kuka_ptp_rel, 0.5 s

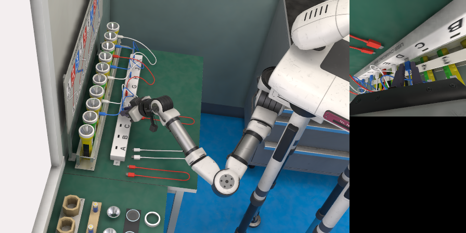R joints -98 65 84 123 124 63 -20, 727 237 842, 73 -2 -68, 3 100 1, 17. Torso joints 561. Base. Camera 24 1297 2285, 28 -60 -75, -84 -53 12

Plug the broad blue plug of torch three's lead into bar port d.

PTP_REL {A1 -0.30, A2 -1.23, A3 1.64, A4 -0.58, A5 1.55, A6 -1.00, A7 0.50}
GRIP(0.4)
